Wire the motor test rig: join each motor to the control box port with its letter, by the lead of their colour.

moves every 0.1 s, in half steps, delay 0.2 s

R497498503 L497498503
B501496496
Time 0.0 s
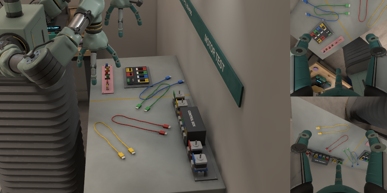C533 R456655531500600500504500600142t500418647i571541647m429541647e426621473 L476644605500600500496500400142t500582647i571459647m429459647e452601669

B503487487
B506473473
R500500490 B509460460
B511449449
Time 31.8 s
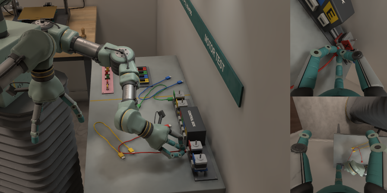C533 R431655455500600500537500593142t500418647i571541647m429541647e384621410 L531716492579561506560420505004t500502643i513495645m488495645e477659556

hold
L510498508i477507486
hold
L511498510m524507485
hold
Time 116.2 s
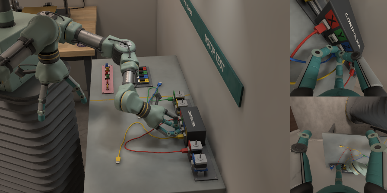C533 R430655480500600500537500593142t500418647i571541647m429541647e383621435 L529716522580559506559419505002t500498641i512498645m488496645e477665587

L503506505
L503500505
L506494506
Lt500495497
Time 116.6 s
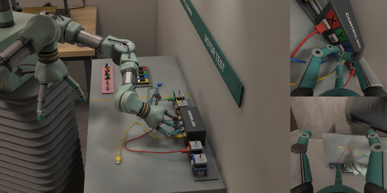C533 R430655480500600500537500593142t500418647i571541647m429541647e383621435 L529716522581559506559419505002t500498641i512499644m488497645e477666587

hold
L503500505
L503508505
hold
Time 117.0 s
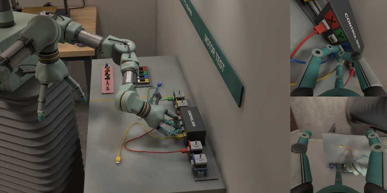C533 R430655480500600500537500593142t500418647i571541647m429541647e383621435 L530716522580559506559419505002t500497641i512499644m488497645e477665587

hold
L503504505
L503500505
hold
hold
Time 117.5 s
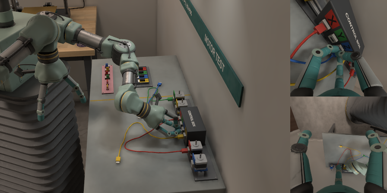C533 R430655480500600500537500593142t500418647i571541647m429541647e383621435 L530716522581559506558419505002t500497641i512500644m488498644e477666587

hold
hold
L499498506t500498498i484505491m516505491
L495494503t500507502i492501497m508501497
L488490503t500517505i502495501m499496501
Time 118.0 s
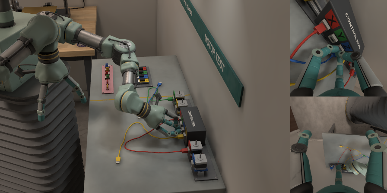C533 R430655480500600500537500593142t500418647i571541647m429541647e383621435 L530716522581559506559419505002t500497641i512500644m488498644e477666587

L478484502501500502500t500520505i505493502m495494502
L462472500500502507500
L451462500500502514500i503494502m496494502
L451462500m499497501
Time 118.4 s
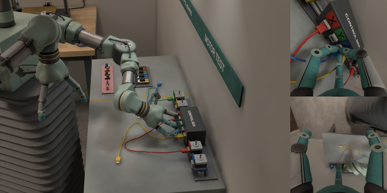C533 R430655480500600500537500593142t500418647i571541647m429541647e383621435 L528715522580559507559419505014t500514646i515495645m486494646e477665587

L461470501
L475482501i500499500
hold
hold
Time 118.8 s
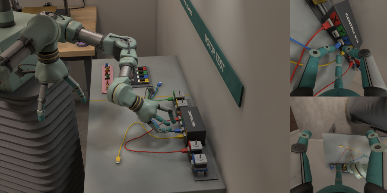C533 R430655480500600500537500593142t500418647i571541647m429541647e382621435 L521710521577564506564423505021t500519646i516491647m484491647e478662588

hold
hold
L518516506
L538532507
L546540509
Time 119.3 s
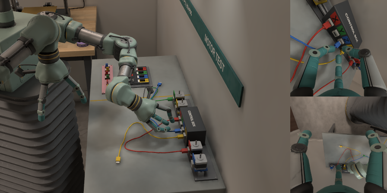C533 R430655480500600500537500593142t500418647i571541647m429541647e382621435 L520710521577564506564423505021t500519646i516491647m484491647e478662588

L540534508
L525524506
L514516503
Lm499500500
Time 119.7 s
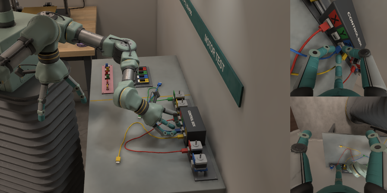C533 R430655480500600500537500593142t500418647i571541647m429541647e382621435 L526715522576564506564423505021t500519646i516491647m484491647e477665588

hold
hold
hold
Lt500497500i496502500m504502500
R499498503 Lt500496500i496503500
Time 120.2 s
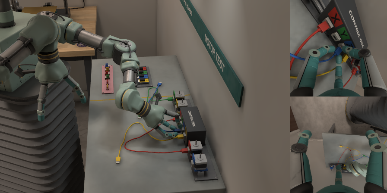C533 R430655480500600500537500593142t500418647i571541647m429541647e382621435 L528717522577564506564423505021t500519646i516491647m484491647e477666588

Lt500496500i498501500m505503500
Lt500496500i500500499m500500499
Lt500496500m500500499
Lt500496500
Lt500496500
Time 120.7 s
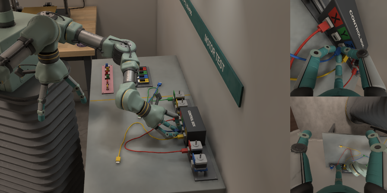C533 R430655480500600500537500593142t500418647i571541647m429541647e382621435 L528718522576564506564423505016t500514646i516492647m486492647e477666588

Lt500496500
Lt500499500
Lt500497498i494503498m505503498
Lt500495497i491505496m509505496
Lt500494497i490505496m509505496
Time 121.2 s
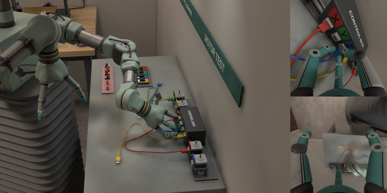C533 R430655480500600500537500593142t500418647i571541647m429541647e382621435 L528717522577564506564423505014t500510647i516491647m485492647e477666588

Lt500494497i490505495m510505495
Lt500493497i489505495m511505495
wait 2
L499494503t500491495i486507492m514507492
L499490503i485508492m515508492
L502490503t500490494i484508491m516508491
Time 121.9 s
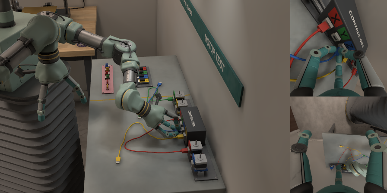C533 R430655480500600500537500593142t500418647i571541647m429541647e382621435 L528717522577564506564423505009t500507645i514493646m487493646e477666588

L505492504t500490494i483508490m517509490
L508496505t500490494i482509489m518509489
L510496505i481509489m518510489
L510498505t500490494i480510488m519511487
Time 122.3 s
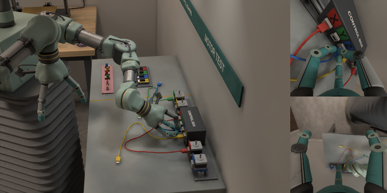C533 R430655480500600500537500593142t500418647i571541647m429541647e382621435 L528717522576564506564423505007t500505644i514494646m487493646e477665588

L510498505
Lm520510488
hold
hold
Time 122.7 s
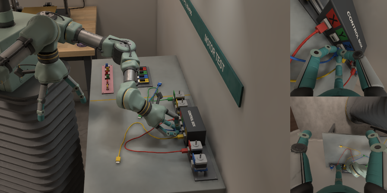C533 R430655480500600500537500593142t500418647i571541647m429541647e382621435 L529717522576564506564423505005t500503643i514494646m488494646e477665588

hold
L509500506
Lt500493496i479508488
hold
L509500506
hold
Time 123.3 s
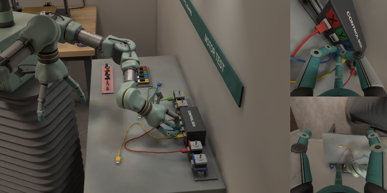C533 R430655480500600500537500593142t500418647i571541647m429541647e383621435 L529717522576564505564423505005t500502642i514494645m488493645e477665588

hold
L509496506
L509494506
L509492506
L508494505t500494497i478508488
L506502506m520510488
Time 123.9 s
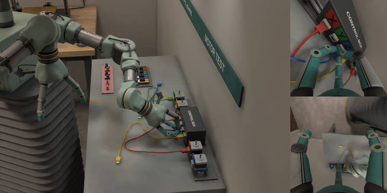C533 R430655480500600500537500593142t500418647i571541647m429541647e383621435 L529716522576565505564424505005t500502642i514494645m488493646e477665588

L506508506i478508487
hold
hold
L509498506m521509487
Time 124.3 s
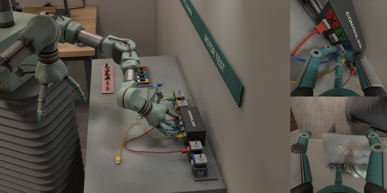C533 R430655480500600500537500593142t500418647i571541647m429541647e383621435 L529716522576564505564424505004t500502642i514494645m488494646e477665588

L509494506
L509492506
hold
L506500506
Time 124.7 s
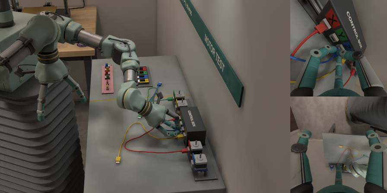C533 R430655480500600500537500593142t500418647i571541647m429541647e383621435 L529717522576564505564423505005t500502642i514494645m488493646e477665588

L506508506i478507488m521509488
hold
Lt500495497
L507500507m521509487
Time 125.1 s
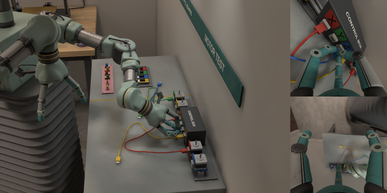C533 R430655480500600500537500593142t500418647i571541647m429541647e383621435 L529716522576564505564424505004t500502642i514494645m488493646e477665588

L509494506
L509492506
hold
L506500506t500496498i477507487
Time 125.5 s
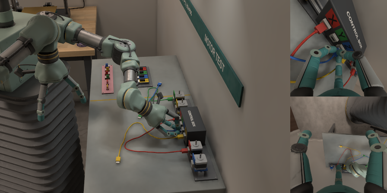C533 R430655480500600500537500593142t500418647i571541647m429541647e383621435 L529717522576564505564423505005t500502642i514493646m488493646e477666588

L506506506
L506508506
Lm522508487
L507502507
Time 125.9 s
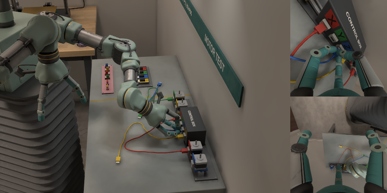C533 R430655480500600500537500593142t500418647i571541647m429541647e383621435 L529716522576564505564424505005t500502642i514493645m488493646e477665588

L507500507
L509498506i477506487
hold
hold
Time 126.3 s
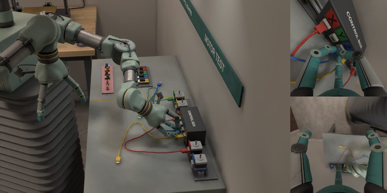C533 R430655480500600500537500593142t500418647i571541647m429541647e383621435 L529717522576564505564423505005t500502642i514493646m488493646e477666588

L508496505
L509494504
hold
hold
L509500506t500497499
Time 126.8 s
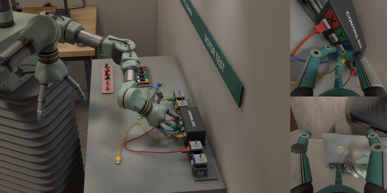C533 R430655480500600500537500593142t500418647i571541647m429541647e383621435 L530717522576564505564424505005t500502642i513493646m488493646e477665588

L509506506
hold
hold
L509500506t500493495i480511488m520511488
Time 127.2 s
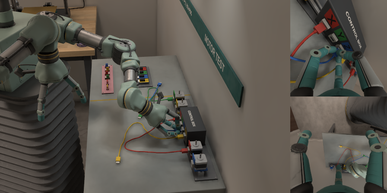C533 R430655480500600500537500593142t500418647i571541647m429541647e383621435 L530716522576565505564424505005t500501643i514493646m488493646e477665588

L509494506
hold
hold
L509500506
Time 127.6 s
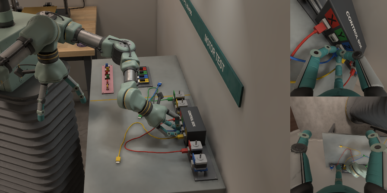C533 R430655480500600500537500593142t500418647i571541647m429541647e383621435 L530717522576564505564424505004t500501642i514493646m488493646e477666588

L509506506
hold
hold
L509500506
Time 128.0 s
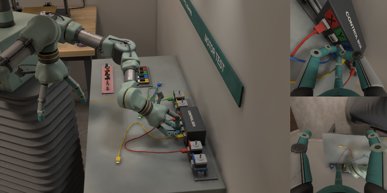C533 R430655480500600500537500593142t500418647i571541647m429541647e383621435 L530716522576565505564424505004t500501642i514494646m488493646e477665588

L509494506
hold
hold
L508500505
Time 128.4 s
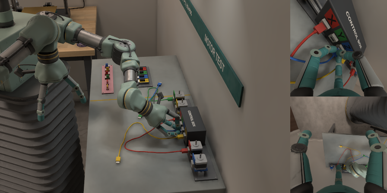C533 R430655480500600500537500593142t500418647i571541647m429541647e383621435 L530717522576564505564423505004t500501642i514494646m488493646e477666588

L508506505e497498492
hold
Lm519511488
L509502506
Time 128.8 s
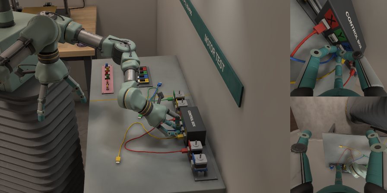C533 R430655480500600500537500593142t500418647i571541647m429541647e383621435 L530716522576565505564424505004t500501642i514494645m488493646e477665588

L509500506
hold
hold
hold
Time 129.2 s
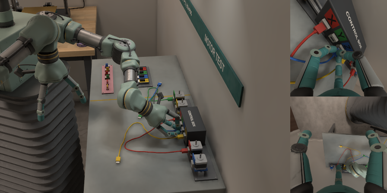C533 R430655480500600500537500593142t500418647i571541647m429541647e383621435 L530717522576564505564423505004t500501642i514494646m488493646e477665587

L510496505
L510494505
hold
hold
L509500506t500494497
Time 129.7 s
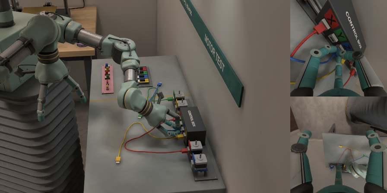C533 R430655480500600500537500593142t500418647i571541647m429541647e383621435 L530716522576564505564424505004t500501642i514494646m488493646e477664587

L509506506
Li479509488
hold
L510500505
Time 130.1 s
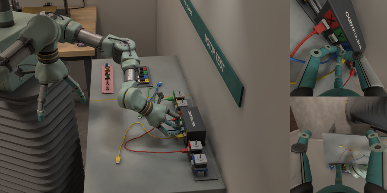C533 R430655480500600500537500593142t500418647i571541647m429541647e383621435 L530716522576564505564423505004t500501642i514494646m488493646e477664587

L510496505
L510494505
hold
L509502506
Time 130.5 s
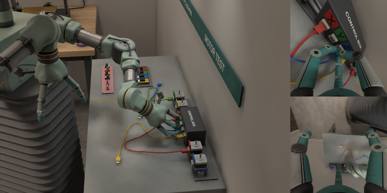C533 R430655480500600500537500593142t500418647i571541647m429541647e383621435 L530716522576564505564423505004t500501642i514494646m488493646e477665587

L509506506
L509508506
L510506505
L510500505
L510496505
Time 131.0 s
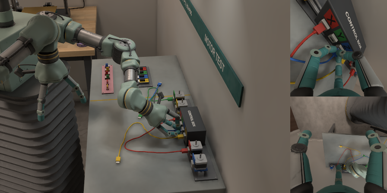C533 R430655480500600500537500593142t500418647i571541647m429541647e383621435 L530716522576564505564423505004t500501642i514494646m488493646e477665587

L510494505
hold
L509502506
L509506506
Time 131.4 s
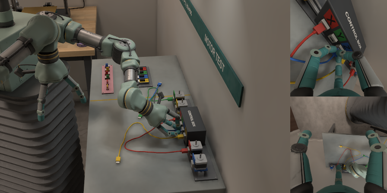C533 R430655480500600500537500593142t500418647i571541647m429541647e383621435 L530716522576564505564423505004t500501642i514494646m488493646e477664587

L509508506
hold
L510504505
L510500505
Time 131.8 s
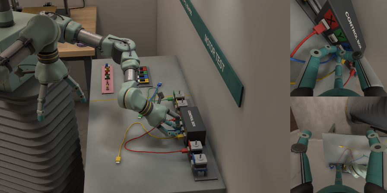C533 R430655480500600500537500593142t500418647i571541647m429541647e383621435 L530716522576564505564423505004t500501642i514494646m488493646e477665587

hold
hold
hold
hold
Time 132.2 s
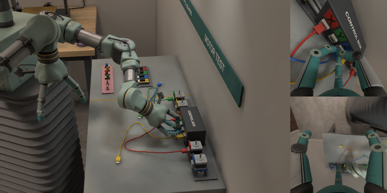C533 R430655480500600500537500593142t500418647i571541647m429541647e383621435 L530716522576564505564423505004t500501642i514494646m488493646e477665587

L509498506
L509496506
hold
hold
L508502505
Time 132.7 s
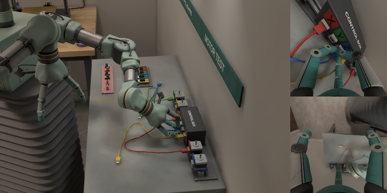C533 R430655480500600500537500593142t500418647i571541647m429541647e383621435 L530716522576564505564424505004t500501642i514494646m488493646e477665587

L508506505
hold
hold
L509500506
L509496506
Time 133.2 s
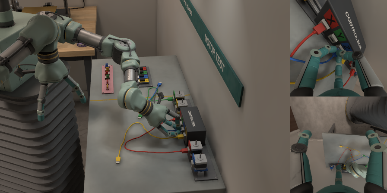C533 R429655480500600500537500593142t500418647i571541647m429541647e383621435 L530716522576564505564423505004t500501642i514494646m488493646e477665587

hold
hold
L509500506
L509506506
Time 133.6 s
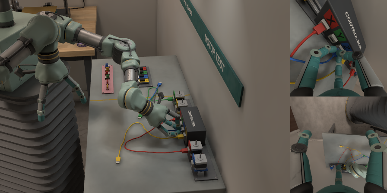C533 R430655480500600500537500593142t500418647i571541647m429541647e383621435 L530716522576564505564424505004t500501642i514494646m488493646e477665587

hold
hold
L510502505
hold
L510500505i478508488
